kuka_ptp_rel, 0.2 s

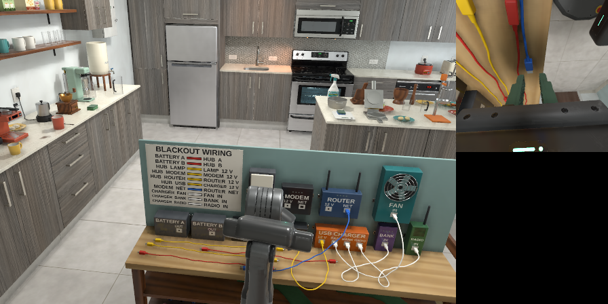R joints 4 15 101 32 71 -110, 398 29 56, -2 50 -87, -100 -5 0, 24. Torso joints 313. Base. Camera -682 6 983, 91 10 -40, 12 -99 2

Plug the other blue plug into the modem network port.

PTP_REL {A1 -0.89, A2 1.47, A3 0.62, A4 0.51, A5 -1.74, A6 -0.20}
